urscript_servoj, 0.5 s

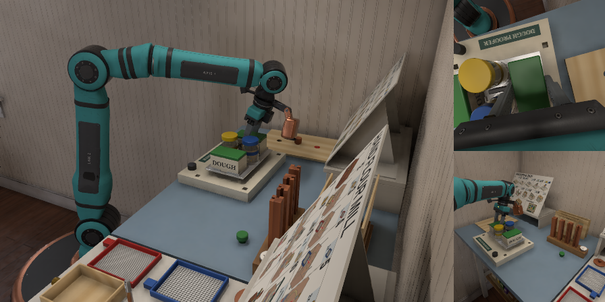R joints -7 4 96 10 98 31, 620 108 115, -31 14 -94, 40 91 0, 58. Base. Camera 674 -1053 616, -10 89 -44, 99 11 -2
servoj([-0.1211, 0.0630, 1.6687, 0.1815, 1.7089, 0.5338])
rq_move(121)
set_base([0.000, 0.000, 0.0000])

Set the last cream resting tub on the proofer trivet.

servoj([-0.1201, 0.0649, 1.6674, 0.1813, 1.7123, 0.5344])
rq_move(94)
